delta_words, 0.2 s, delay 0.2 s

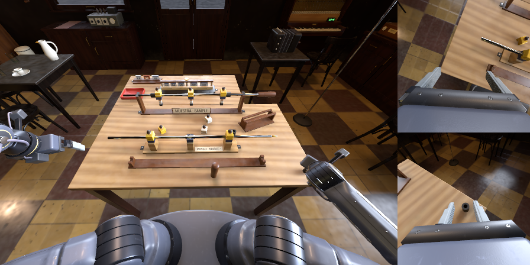R 508 565 292, 57 65 50, 66 0 -75, 45. L -487 438 277, -12 91 41, 96 0 29, 110. Base. Head 0 50. Camera 675, 0 77 64, 100 0 0

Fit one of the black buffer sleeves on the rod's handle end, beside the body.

R right 12 down 52 away 4 cw 1 L right 0 B500500500
